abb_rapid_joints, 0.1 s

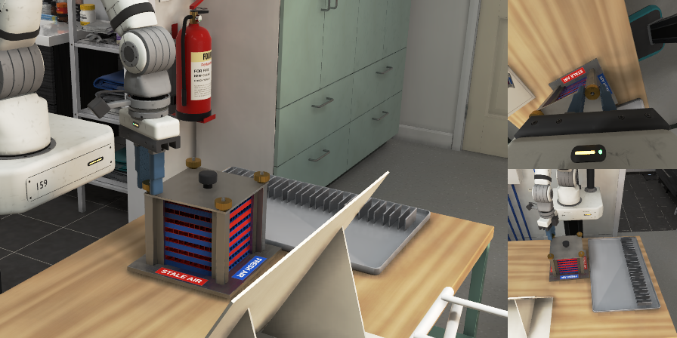R joints 11 17 128 0 35 99, 452 -79 159, 0 0 -100, -94 35 0, 27. Torso joints 599. Base. Camera 1181 -1059 643, -45 82 -35, 87 49 3
MoveAbsJ [11.2,16.8,127.5,-0.3,35.4,99.3], vmax, fine, tool0;
g_MoveTo 27.2;
Set_torso [599.3];
Set_base [0.0,0.0,0.0];

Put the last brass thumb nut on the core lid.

MoveAbsJ [11.5,16.9,127.5,0.3,35.8,127.5], vmax, fine, tool0;
g_MoveTo 21.0;
